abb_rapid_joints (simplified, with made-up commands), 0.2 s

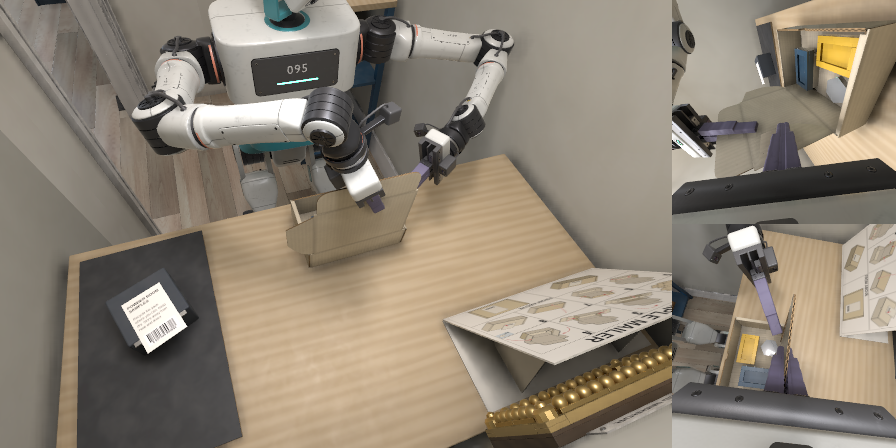R joints 104 10 -77 64 -70 89 -31, 515 61 203, 0 42 -91, 100 2 0, 2. L joints 85 75 -88 120 -49 23 -145, 492 119 151, 45 -84 -31, -1 34 -94, 0. Torso joints 226. Base. Camera 867 -168 751, -50 21 -84, 31 95 6
T_ROB_R: MoveAbsJ [104.5,9.6,-76.7,64.2,-70.3,88.8,-31.2], v10, fine, tool0;
T_ROB_R: g_MoveTo 2.4;
T_ROB_L: MoveAbsJ [84.7,74.7,-87.9,120.1,-49.2,22.6,-145.1], v10, fine, tool0;
T_ROB_L: g_MoveTo 0.0;
Set_torso [226.5];
Set_base [0.0,0.0,0.0];

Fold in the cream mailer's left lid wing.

T_ROB_R: MoveAbsJ [104.5,9.5,-76.7,64.4,-70.2,88.8,-31.1], v10, fine, tool0;
T_ROB_R: g_MoveTo 0.2;
T_ROB_L: MoveAbsJ [85.0,74.7,-88.0,119.9,-49.5,22.7,-144.9], v10, fine, tool0;
